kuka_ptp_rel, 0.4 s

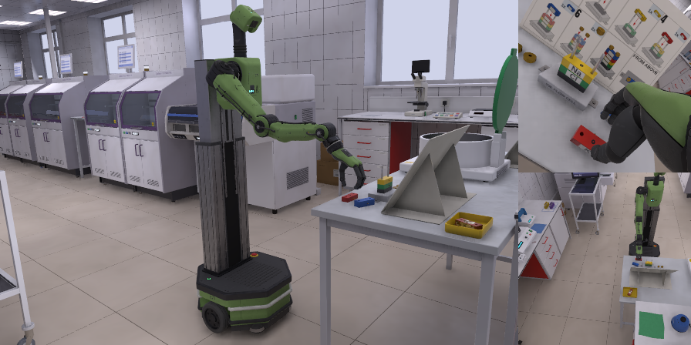R joints 45 0 48 -56 0, 721 -156 61, 0 0 -100, 100 0 0, 45, tips 14 17 124, 21 77 126, 4 77 125, -12 78 121. Torso joints 745. Base. Camera 1434 -1549 456, -63 75 -22, 77 63 -4

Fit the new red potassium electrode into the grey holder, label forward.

PTP_REL {A1 -0.13, A2 0.01, A3 0.10, A4 0.03, A5 0.01}
GRIP(45.2)
